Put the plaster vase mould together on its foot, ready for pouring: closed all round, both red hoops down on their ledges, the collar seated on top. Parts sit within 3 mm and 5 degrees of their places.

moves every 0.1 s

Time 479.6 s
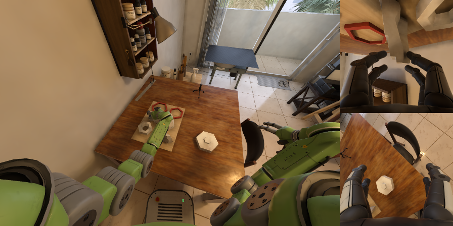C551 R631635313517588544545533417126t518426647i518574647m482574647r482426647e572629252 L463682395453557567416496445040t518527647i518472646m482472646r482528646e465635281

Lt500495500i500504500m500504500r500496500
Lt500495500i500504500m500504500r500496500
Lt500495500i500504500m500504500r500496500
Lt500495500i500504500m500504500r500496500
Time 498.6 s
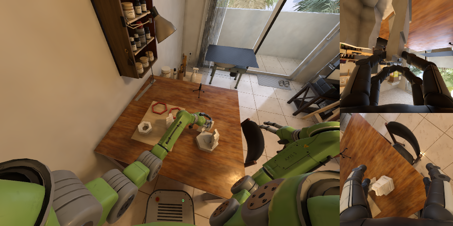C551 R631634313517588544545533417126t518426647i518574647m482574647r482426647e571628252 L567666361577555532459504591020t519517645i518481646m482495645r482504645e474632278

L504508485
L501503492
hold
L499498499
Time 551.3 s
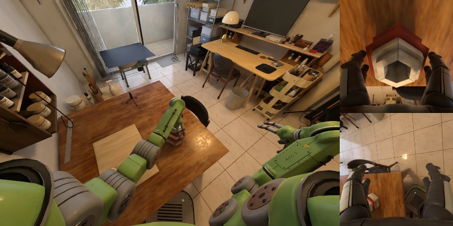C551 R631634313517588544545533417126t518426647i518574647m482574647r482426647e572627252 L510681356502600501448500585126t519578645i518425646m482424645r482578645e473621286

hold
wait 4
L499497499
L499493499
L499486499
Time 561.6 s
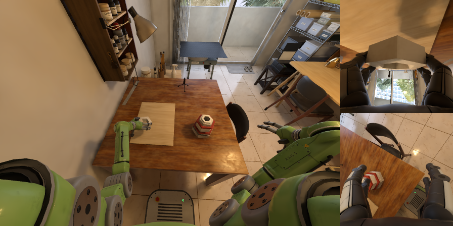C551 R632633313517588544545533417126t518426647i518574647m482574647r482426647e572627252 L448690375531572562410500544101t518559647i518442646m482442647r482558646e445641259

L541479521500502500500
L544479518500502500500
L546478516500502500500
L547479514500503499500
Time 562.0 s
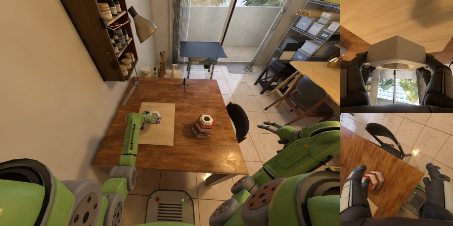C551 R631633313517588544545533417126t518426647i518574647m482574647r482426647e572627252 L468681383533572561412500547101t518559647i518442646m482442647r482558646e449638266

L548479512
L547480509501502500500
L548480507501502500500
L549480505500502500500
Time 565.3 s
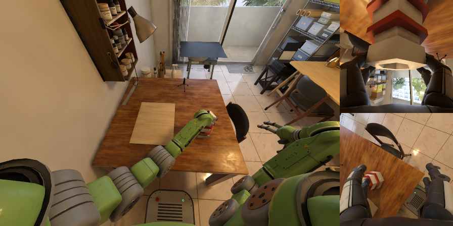C551 R631634313517588544545533417126t518426647i518574647m482574647r482426647e571627252 L567668371540572557418500557101t518559647i518442646m482442647r482558646e488622279

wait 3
Lt500482501i500531500m500531500r500468500
Lt500501500i500500501m500500501r500500501
Li500499500m500499500r500501500
Lt500501500i500499500m500499500r500501500
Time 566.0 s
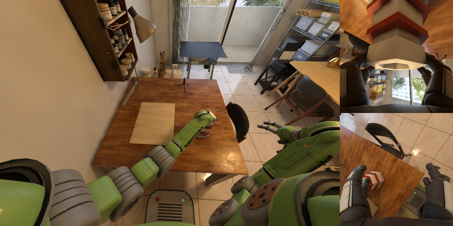C551 R631634313517588544545533417126t518426647i518574647m482574647r482426647e571627252 L567669371540572557418501557106t518561647i518439646m482439647r482561647e488622279

L499500499t500501500i500499500m500499500r500501500
Lt500502500i500498500m500498500r500502500
Lt500508500i500492500m500492500r500508500
Lm500493500
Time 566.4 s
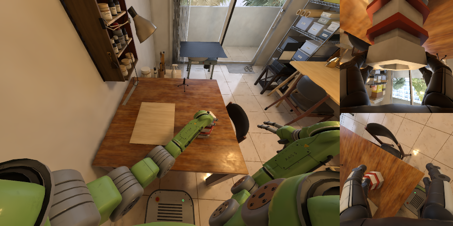C551 R631634313517588544545533417126t518426647i518574647m482574647r482426647e571627252 L567669371540572557418500557112t518564647i518436646m482436647r482564647e488622279

Li500495500r500505500
Lr500501500
Lt500499499
hold
L498496497
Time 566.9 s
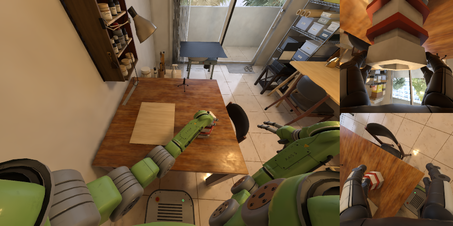C551 R631634313517588544545533417126t518426647i518574647m482574647r482426647e571627252 L567669371540572557418500557121t518568646i518431646m482431647r482569646e488622279

L496492495
L494485492
L492478489e493506493
L487474487e491507491
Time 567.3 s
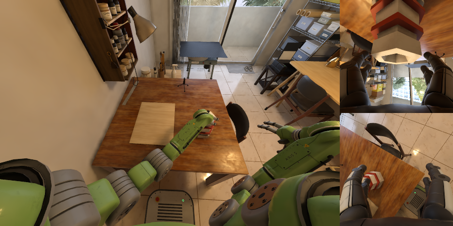C551 R631633313517588544545533417126t518426647i518574647m482574647r482426647e571627252 L565661367540571557418500557121t518568646i518431646m482431647r482569646e486624277

L481474487e488507491
L472476489
L462482491
L456485492
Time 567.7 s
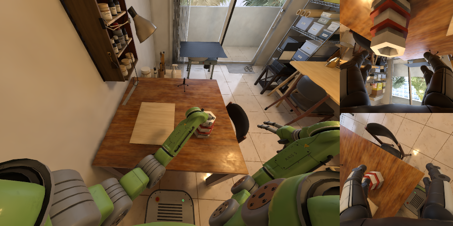C551 R631634313517588544545533417126t518426647i518574647m482574647r482426647e571627252 L552653363541571557418500558121t518568646i518431646m482431647r482569646e478628272

L454486493
L458487494
L464489494
L472491495
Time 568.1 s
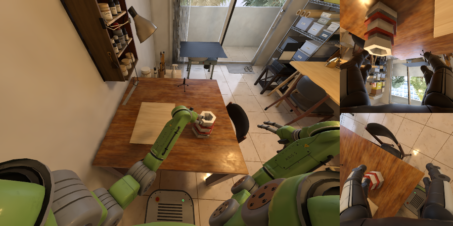C551 R631633313517588544545533417126t518426647i518574647m482574647r482426647e572627252 L535648360541571557418500558121t518568646i518431646m482431647r482569646e469631266

L479493497
L487496498
hold
hold
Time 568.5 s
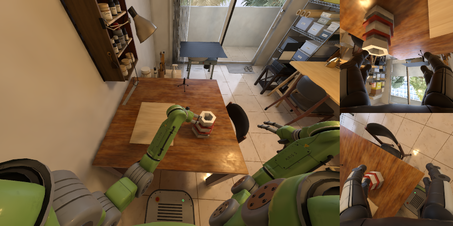C551 R631633313517588544545533417126t518426647i518574647m482574647r482426647e572627252 L531646360540572557418500558121t518568646i518431646m482431647r482569646e466631265

hold
hold
hold
hold
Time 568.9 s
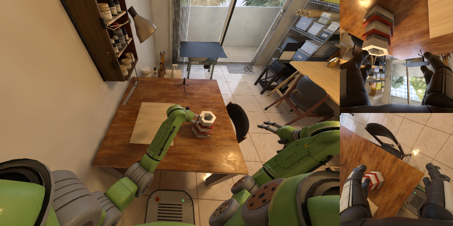C551 R631633313517588544545533417126t518426647i518574647m482574647r482426647e572627252 L531646360540572557418500557121t518568646i518431646m482431647r482569646e466631265

hold
hold
hold
hold
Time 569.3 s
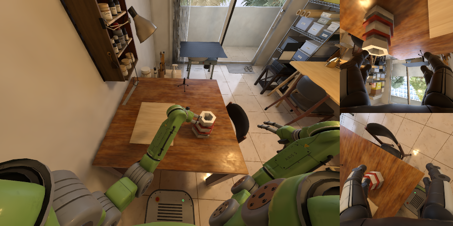C551 R631633313517588544545533417126t518426647i518574647m482574647r482426647e572627252 L531646360540572557418500557121t518568646i518431646m482431647r482569646e466631265

done
